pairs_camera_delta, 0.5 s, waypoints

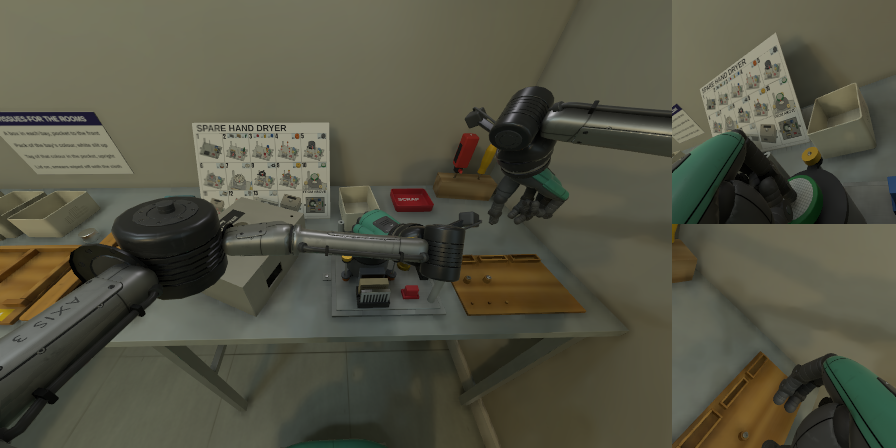R 345 -14 454, -1 75 66, 98 -12 14, 34, tips 15 22 124, 23 71 125, 7 72 126, -10 40 66, -21 39 60. L 82 39 513, -10 46 88, 51 78 -35, 0, tips 21 -44 80, 17 -50 125, 6 -44 74, -10 -40 66, -23 -39 60. Base. Camera 484, 0 -75 -66

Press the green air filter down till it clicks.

R: position x=+0 y=-1 z=+4 rotation rx=-0.2 ry=+0.0 rz=+0.0 grip=+1 thumb thumb_x=+0 thumb_y=+0 thumb_z=+0 index index_x=+0 index_y=+0 index_z=+0 middle middle_x=+0 middle_y=+0 middle_z=+0 ring ring_x=+0 ring_y=+0 ring_z=+0 little little_x=+0 little_y=+0 little_z=+0 | L: position x=-3 y=-14 z=-8 rotation rx=-1.6 ry=-0.1 rz=+0.2 thumb thumb_x=+0 thumb_y=+0 thumb_z=+0 index index_x=+0 index_y=+2 index_z=-1 middle middle_x=+0 middle_y=+0 middle_z=+0 ring ring_x=+0 ring_y=+0 ring_z=+0 little little_x=+1 little_y=+0 little_z=+1 | base forward=+0 left=+0 turn_left=+0.0
